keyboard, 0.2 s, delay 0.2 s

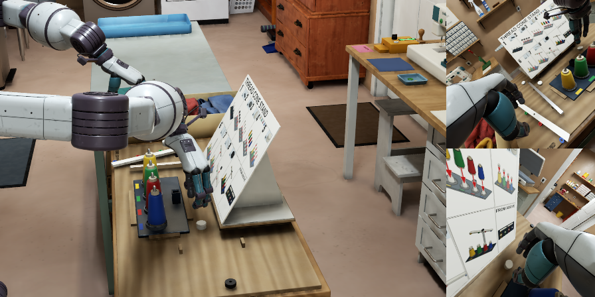R -89 869 1623, -1 100 0, 43 0 -90, 39, tips 21 29 153, 33 87 155, 9 88 154. L -309 781 2053, 1 100 1, -100 1 6, 46, tips 21 -25 153, 34 -91 155, 9 -91 155. Base. Camera 971, -1 41 91, 100 2 0

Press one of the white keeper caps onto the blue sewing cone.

R> d3 f13 s2 e7 x1 L> x1
